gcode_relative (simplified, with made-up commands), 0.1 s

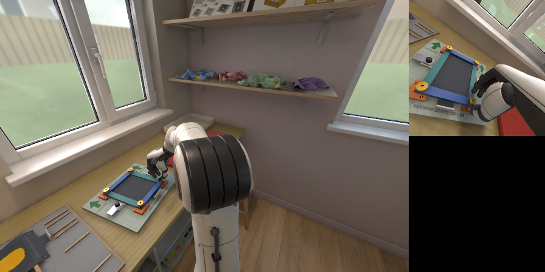R 606 -149 881, -1 1 -100, 98 20 -1, 30, tips 21 41 177, 34 92 178, 8 92 177, -14 57 93, -30 56 84. Base. Camera 9 93 1452, 64 -59 -49, -68 -73 0

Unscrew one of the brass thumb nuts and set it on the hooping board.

G91 G1 X0.5 Y-0.1 Z-1.5 A0.0 B0.0 C0.0 S30.1
